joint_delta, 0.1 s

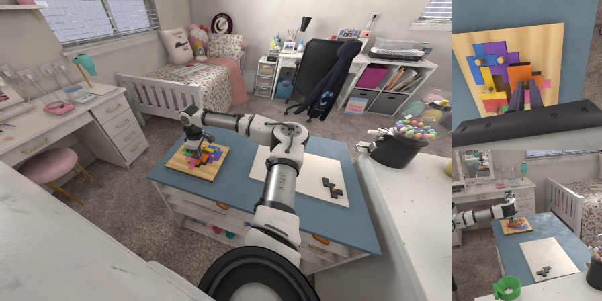R joints 3 96 -96 94 96 -85 -13, 639 371 67, 1 -1 -100, -97 -22 -1, 12. Torso joints 525. Base. Camera 243 35 600, 64 31 -70, 43 -90 0

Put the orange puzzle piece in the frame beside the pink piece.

R499492487499491513495488 T501 B500500500
